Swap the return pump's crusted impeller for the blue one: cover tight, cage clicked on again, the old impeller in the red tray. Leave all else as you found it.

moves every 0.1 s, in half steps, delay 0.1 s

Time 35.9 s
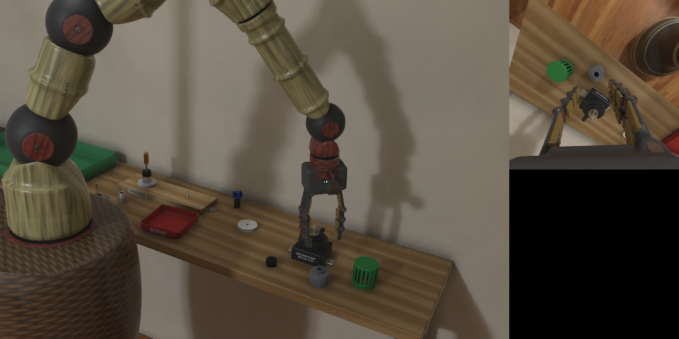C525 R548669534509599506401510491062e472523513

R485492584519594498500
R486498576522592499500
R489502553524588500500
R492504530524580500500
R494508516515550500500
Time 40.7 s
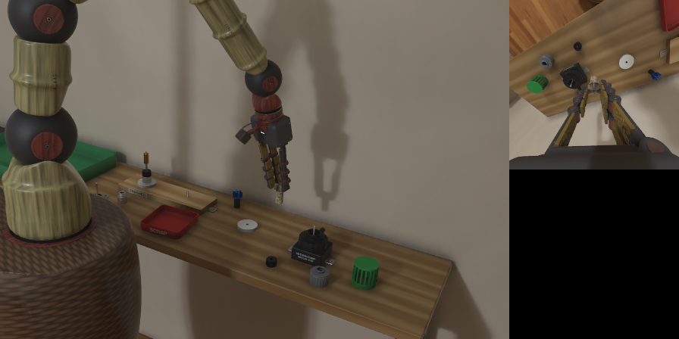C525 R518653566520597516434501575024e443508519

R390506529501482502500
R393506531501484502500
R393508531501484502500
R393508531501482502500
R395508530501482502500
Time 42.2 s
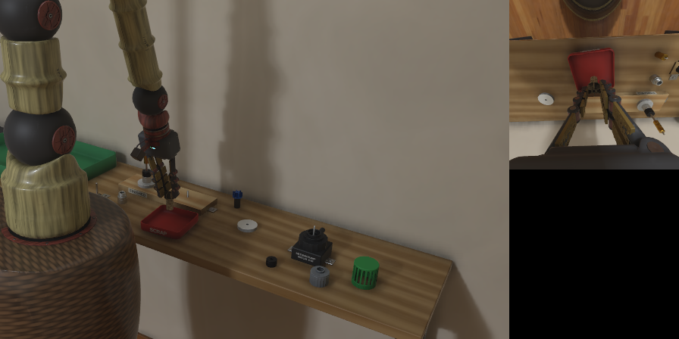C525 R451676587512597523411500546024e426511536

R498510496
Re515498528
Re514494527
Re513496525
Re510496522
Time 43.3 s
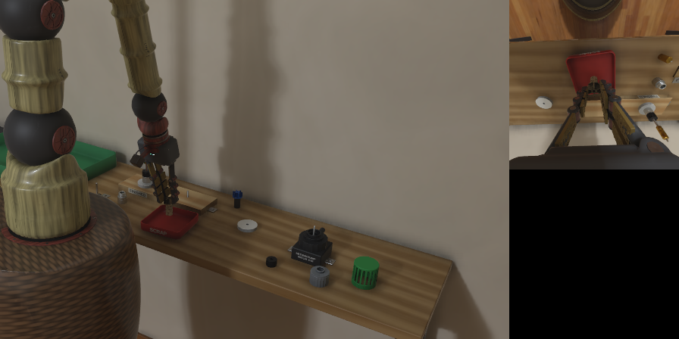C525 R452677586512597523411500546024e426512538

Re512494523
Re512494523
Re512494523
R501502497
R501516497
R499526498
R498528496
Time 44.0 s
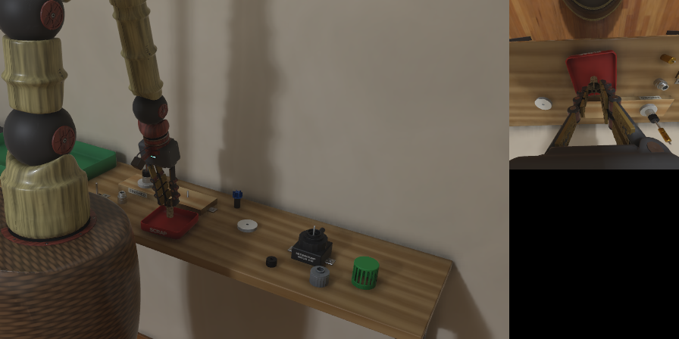C525 R452681586512597523411500546024e428515540

R501522497
R500518496
R498512496
hold
hold
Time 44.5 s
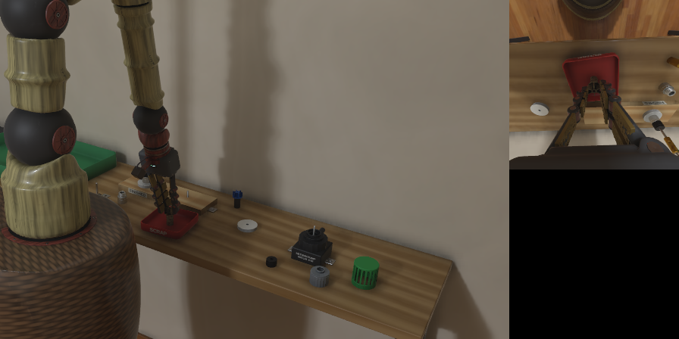C525 R452685586512596523411500546024e430518543

R498500496
R498498496
hold
hold
R498498496500500500521
hold
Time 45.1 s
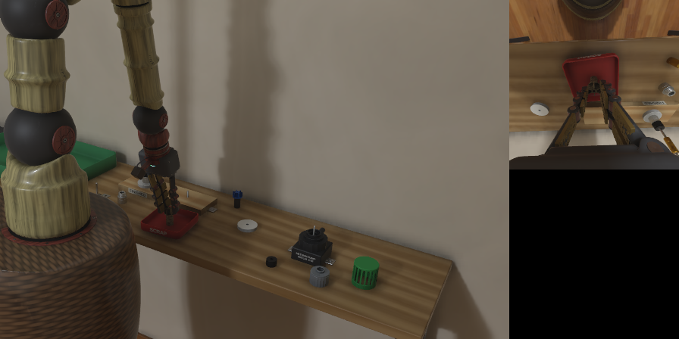C525 R452685586512597523411500546024e430518543

R501498497
hold
hold
hold
hold
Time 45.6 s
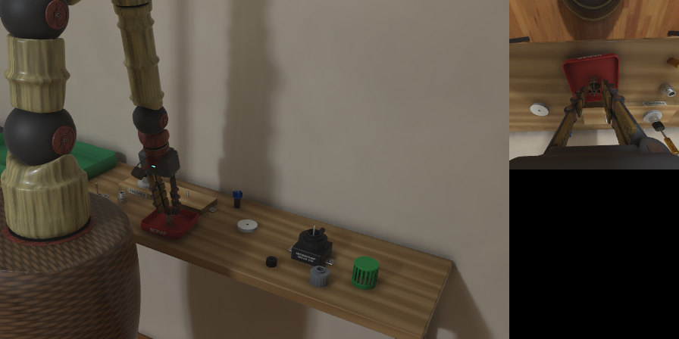C525 R452686586512597523411500546037e430518543

hold
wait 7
R499494498
R499478498500502500500
R502456499500504500500
R514434507500514500500
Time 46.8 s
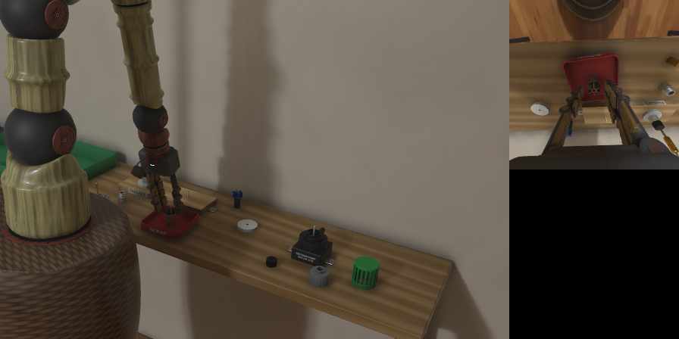C525 R452683586512597523412500547045e428515540

R532424518500524500500
R558442537499522498500
R578468552499514498500
R587490562498510501500
R590496565500508500500
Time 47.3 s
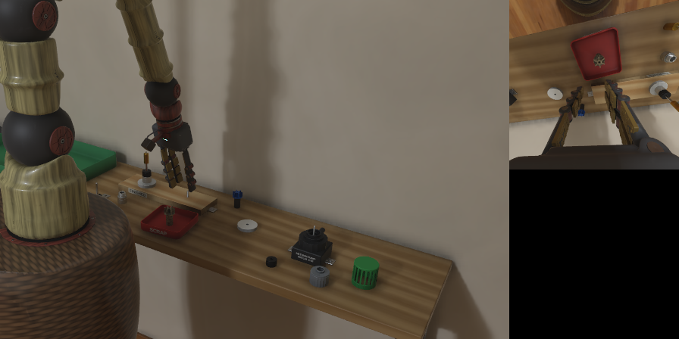C525 R465670596515597521420500560045e430512538

R586494560501508497500
R585494556501508497500
R582498555502506499500
R576506551502506499500
R560518541501506497500
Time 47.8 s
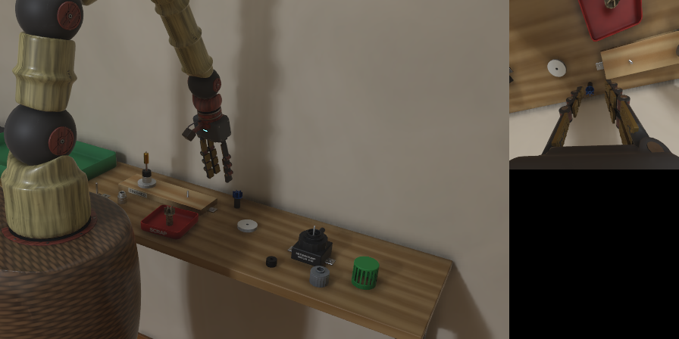C525 R488670612516597519424500565045e442520548

R543528527
R521528513
R508520503
R499508498
hold
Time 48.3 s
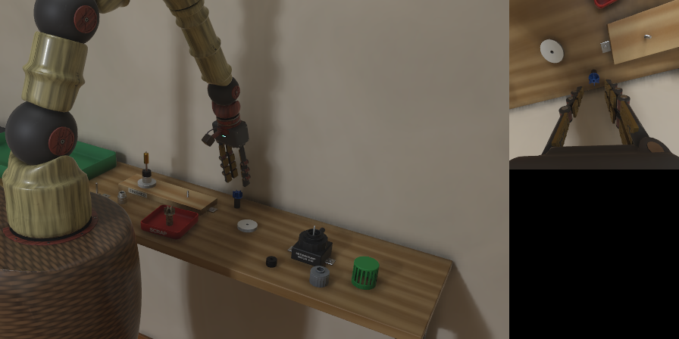C525 R497677618517597519425500567045e447526553

hold
R501498497
R501498497
hold
hold
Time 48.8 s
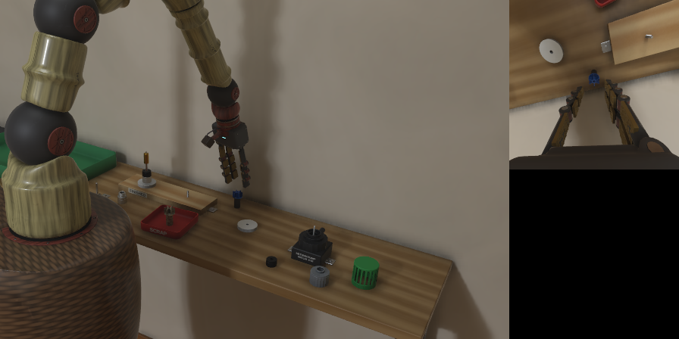C525 R497677618517597519425500567045e447526553

R498510496500498500494
R498524496500496500500
R498532495
R500528496
R500522496
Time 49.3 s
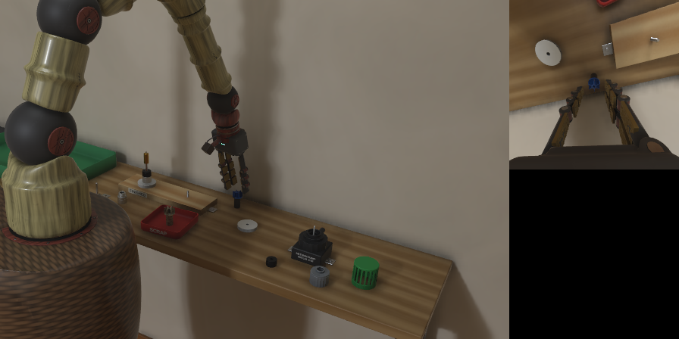C525 R496684618517597519424500565041e449530556

R498516496
R499508498
hold
hold
R500496496501500502470
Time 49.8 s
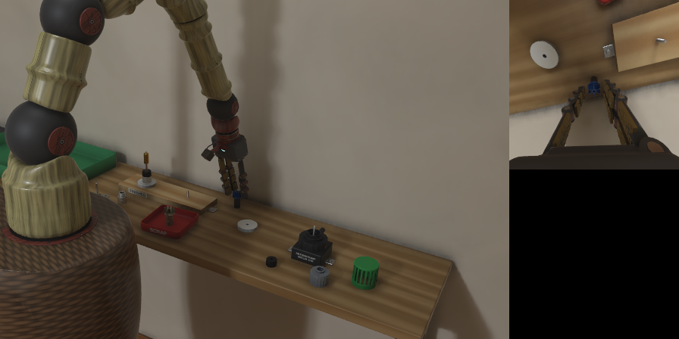C525 R496687618517597519424500565039e450532557

hold
hold
hold
hold
R499496498
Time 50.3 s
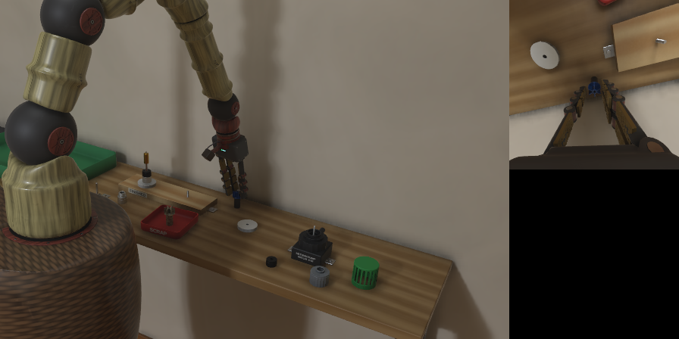C525 R496687618516597519424500565026e450532557

hold
hold
hold
hold
hold
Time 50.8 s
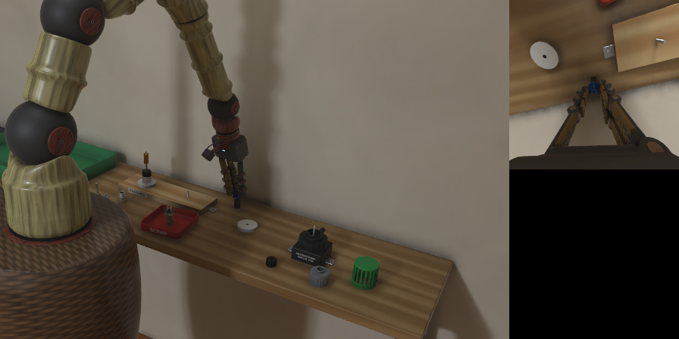C525 R496687618516597519424500565024e450532557

hold
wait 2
R499474498
R501448497500504500500
R503418497500510500500
R502402490500516500500
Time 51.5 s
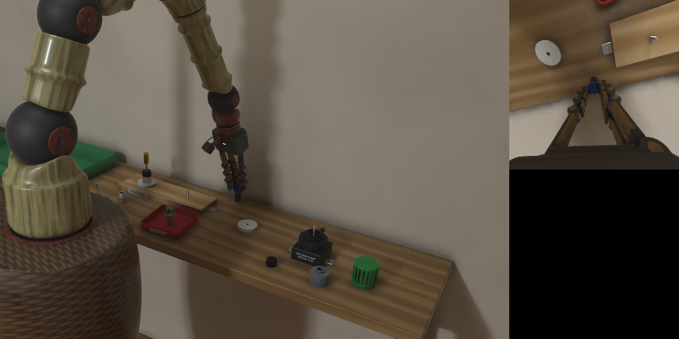C525 R497677618517597519426500568024e447526553

R515396476500520500500
R531406457500520500500
R551438438498514501500
R565468420498510501500
R573490413500508500500
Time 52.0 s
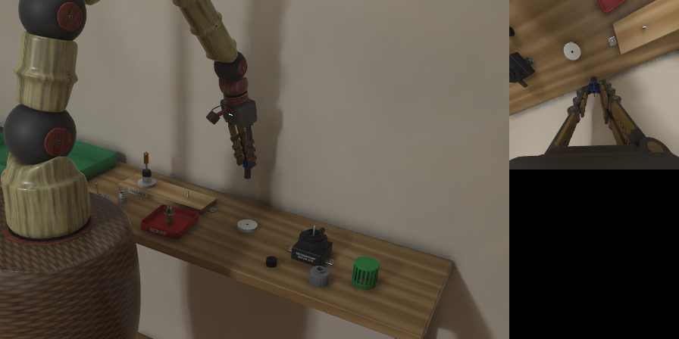C525 R507658605519597517437499578024e444515539

R572496411499506498500
R569498410497506499500
R569496410499506498500
R571496409499506498500
R569498410499508498500
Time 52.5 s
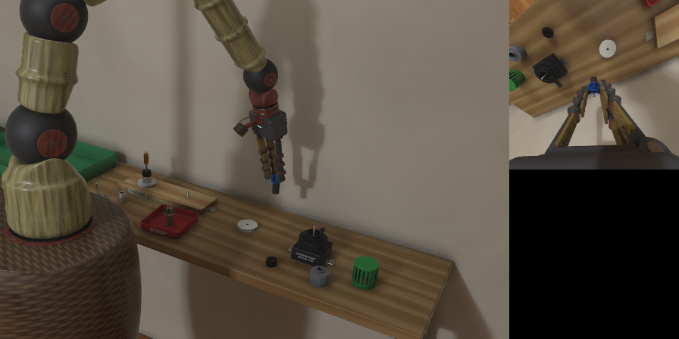C525 R526657581521597516441499581024e452514529

R571498413497508499500
R568498417497506499500
R559500427500506500500
R547502439
R534508454499504498500
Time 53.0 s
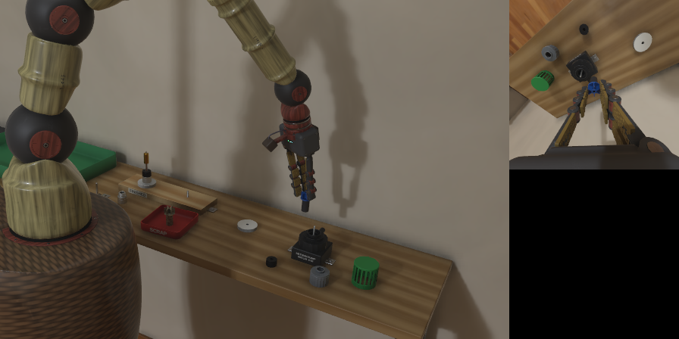C525 R543658561521597515446499584024e460516520

R523514468
R510520482
R504518494
R497510499
hold
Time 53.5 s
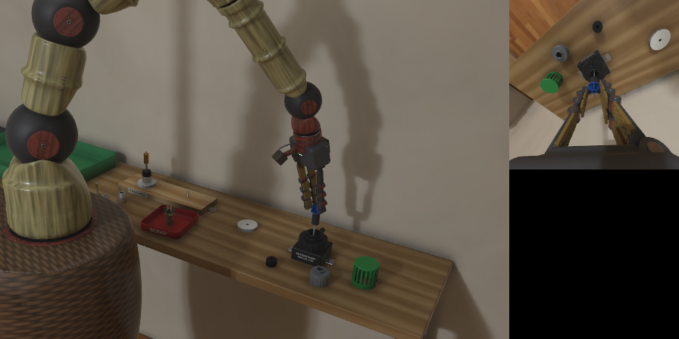C525 R546663556522597514447500585024e464519520

hold
R497496499
hold
hold
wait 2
R495496502
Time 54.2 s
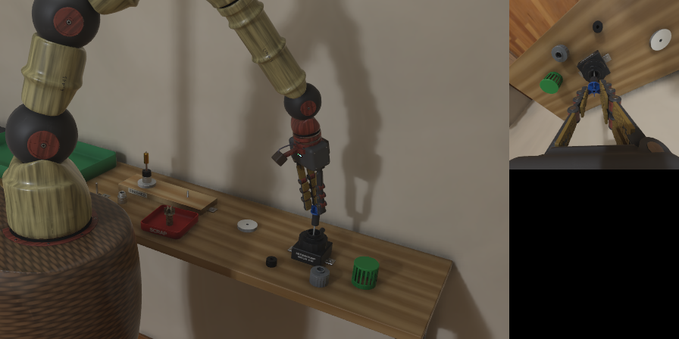C525 R546663556522597514447500585024e464519520

hold
R496496502
hold
hold
R497500499
R499504498
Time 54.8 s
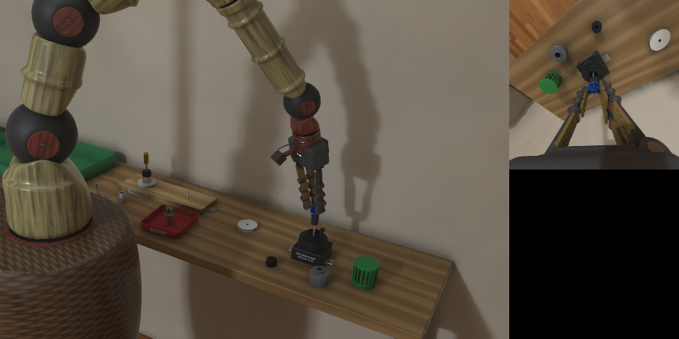C525 R546663557522597514447500585024e464519520

R499506498
R498508501
R497510499
R497510499
R497508499
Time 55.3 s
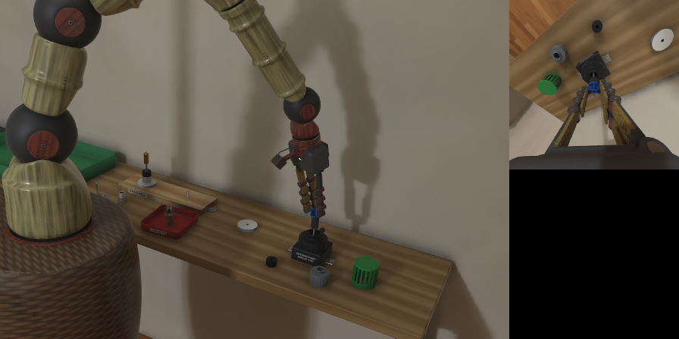C525 R546665557522597514447500585024e465520520

hold
R496506500
hold
R496508500
R497520499
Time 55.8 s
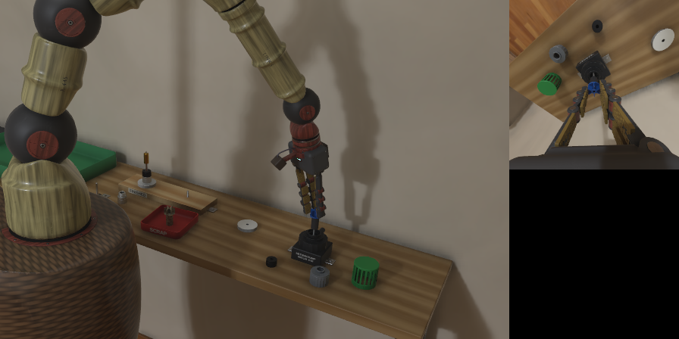C525 R546666557522597514447500585024e466521521

R497536499
R497548499
R497554499
R496548500
R496538500
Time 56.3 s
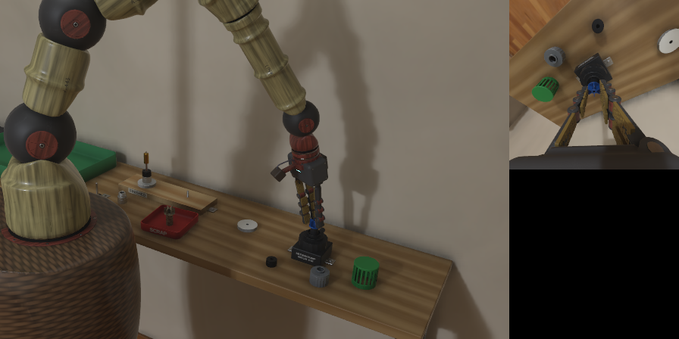C525 R546675557522597514447500585024e470526523

R496530500
R497526499
R497520499
hold
hold
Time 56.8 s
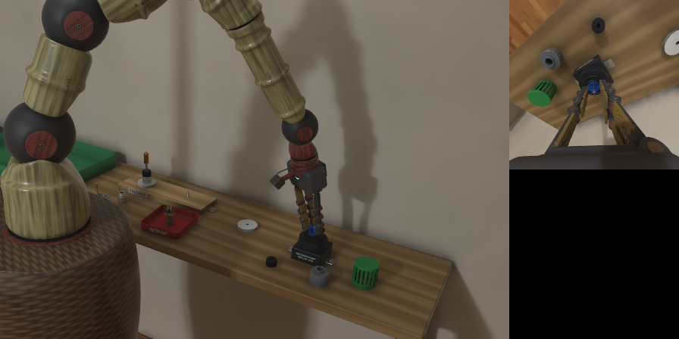C525 R546678557522597514447500585024e472528523

R496510500
R496504500500500500526
R496500500
R496496500
hold
hold
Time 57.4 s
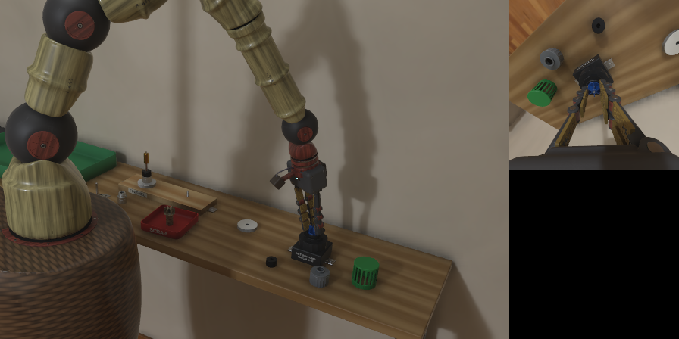C525 R546678557522597514447500585025e471528523

hold
hold
hold
hold
hold
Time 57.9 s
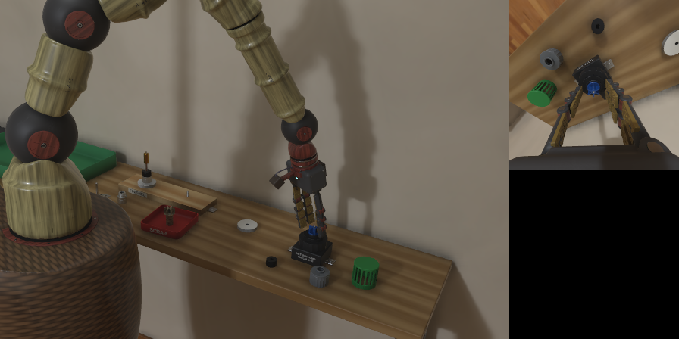C525 R546678557522597514447500585050e471527523

R499478498500498500503
R499462498496488500500
R498458496487456499500
R496468491478422501500
R500476480477404502500
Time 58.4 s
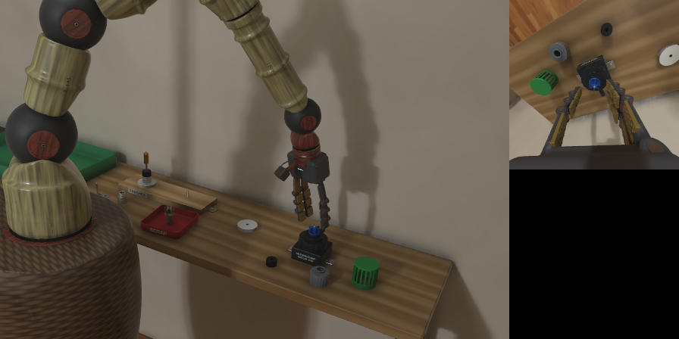C525 R546671556518598511423507564053e469524522

R501482469477400504512
R503488448480400505500
R506494430482400504500
R507500422485400505500
R508504424486400508500
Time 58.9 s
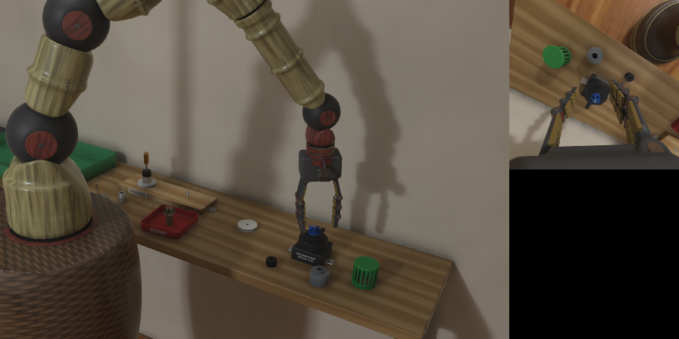C525 R548669541506600505404507474065e472525516

R505514438488398508500
R503522457492398506500
R499524474495398502500
R499526483498400501500
R498528490500414500500
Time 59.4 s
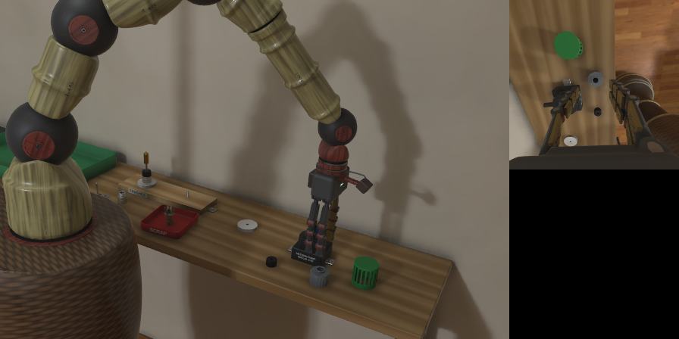C525 R549674530500600500457500410065e477528513

R498530495499432498500
R497526499499460498500
R498518501
R498508501
R496502500
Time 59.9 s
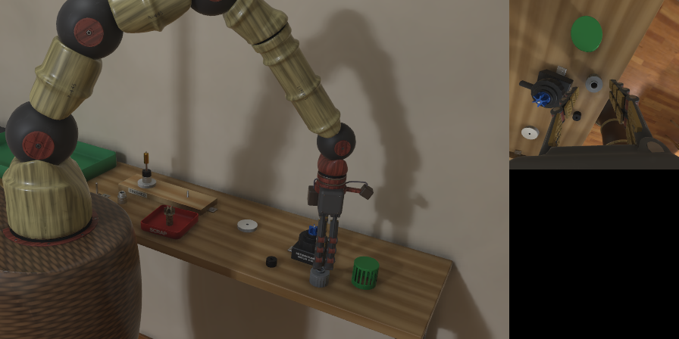C525 R549682529500600500498499400065e481533514

hold
hold
hold
R497510499502500499493
R497524499
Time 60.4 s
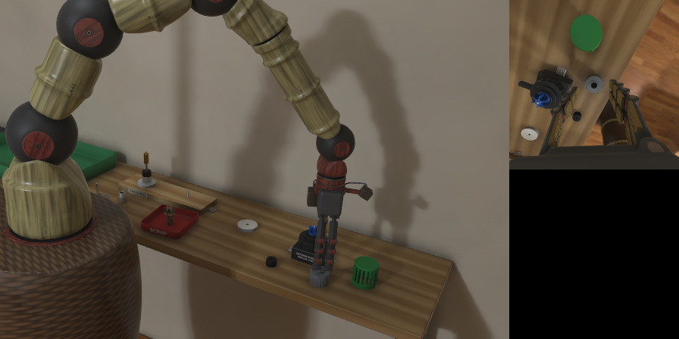C525 R549683529500600500497500400065e482534514

R497534499500500500500
R498534501
R496536502
R498532501
R497524499
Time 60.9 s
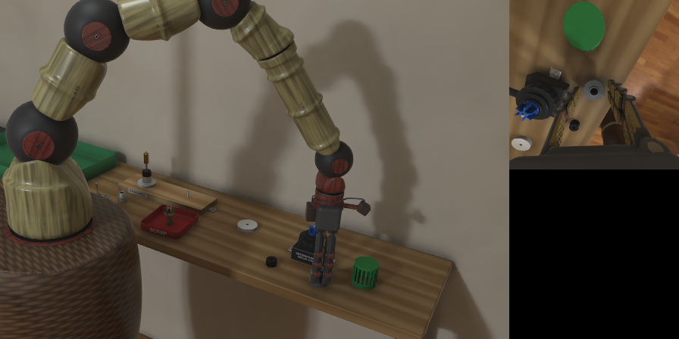C525 R549693530500600500497500400058e486540515

R496516500
R497506499
hold
hold
R496496502500500500471
hold
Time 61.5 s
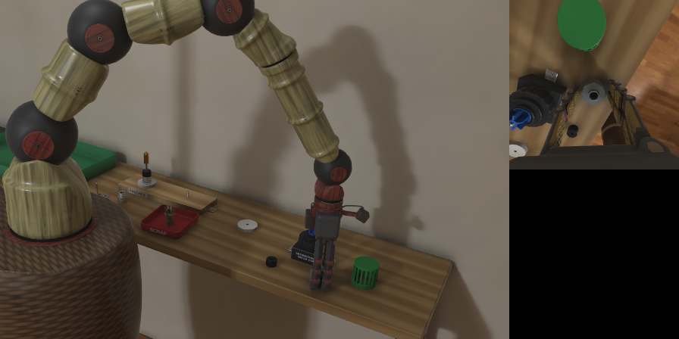C525 R549696529500600500497500400058e487542515

R498496501
hold
hold
hold
hold
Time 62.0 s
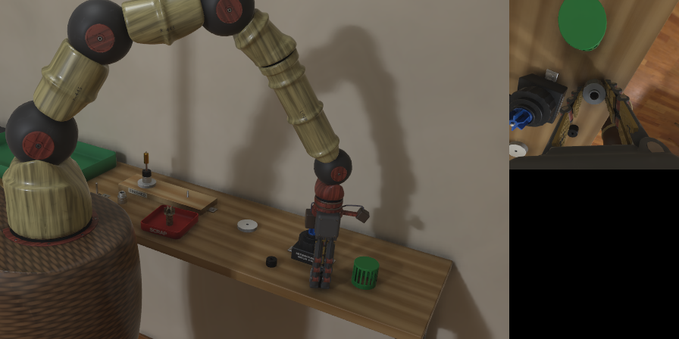C525 R549696529500600500497500400043e487542515

hold
hold
hold
hold
hold
R497478499500498500500
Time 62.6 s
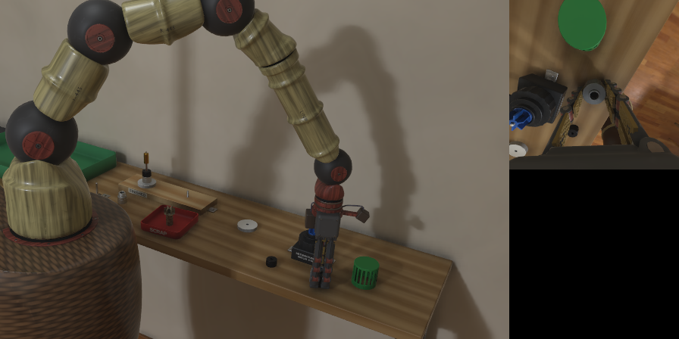C525 R549696529500600500497500400043e487542515

R497456499
R498428501500496500500
R496412502500492500500
R497400508500488500500
R496404520500488500500
